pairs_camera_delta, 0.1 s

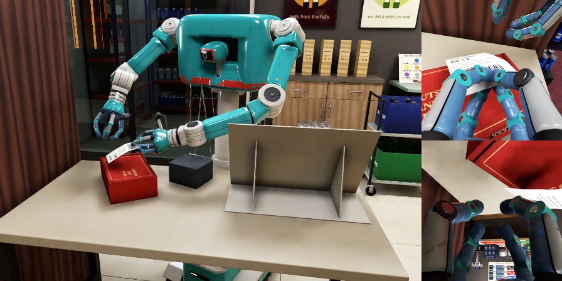R -370 -19 1238, -23 94 -24, 43 -12 -89, 29, tips 0 -21 123, 21 0 123, 0 21 123, -21 0 123. L -259 15 1215, -97 18 15, -11 -93 36, 0, tips 0 6 122, 7 0 123, 0 -6 123, -7 0 123. Base. Camera 535, 1 -95 -31

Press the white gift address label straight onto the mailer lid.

R: position x=+11 y=+9 z=-14 grip=+1 thumb thumb_x=+0 thumb_y=+0 thumb_z=+0 index index_x=+0 index_y=+0 index_z=+1 middle middle_x=+0 middle_y=+0 middle_z=+0 ring ring_x=+0 ring_y=+0 ring_z=+0 | L: position x=+2 y=+6 z=+3 thumb thumb_x=+0 thumb_y=-7 thumb_z=-4 index index_x=-11 index_y=-2 index_z=-6 middle middle_x=-2 middle_y=+14 middle_z=-9 ring ring_x=+14 ring_y=+0 ring_z=-8 | base forward=+0 left=+0 turn_left=+0.0
